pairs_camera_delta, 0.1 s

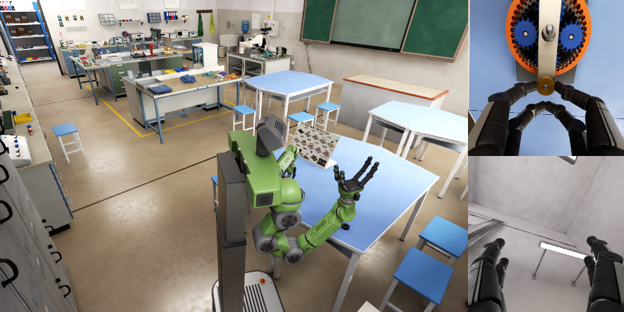R 462 40 986, -6 -80 -60, -96 22 -19, 126, tips 18 -74 147, 18 74 147, -18 74 147, -18 -74 147. L 404 181 1934, 0 86 51, 75 -34 56, 21, tips 19 18 145, 18 -19 145, -18 -5 145, -18 5 145. Base. Camera 1233, 0 -86 -51

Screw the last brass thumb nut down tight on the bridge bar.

R: position x=+0 y=+0 z=+0 rotation rx=+0.1 ry=+0.0 rz=+0.0 thumb thumb_x=+0 thumb_y=+0 thumb_z=+0 index index_x=+0 index_y=+0 index_z=+0 middle middle_x=+0 middle_y=+0 middle_z=+0 ring ring_x=+0 ring_y=+0 ring_z=+0 | L: position x=-6 y=+1 z=-4 rotation rx=-0.2 ry=+20.1 rz=+12.1 grip=-15 thumb thumb_x=-1 thumb_y=-28 thumb_z=-15 index index_x=+3 index_y=+40 index_z=-24 middle middle_x=+0 middle_y=+37 middle_z=-29 ring ring_x=+0 ring_y=-38 ring_z=-29 | base forward=+0 left=+0 turn_left=+0.0
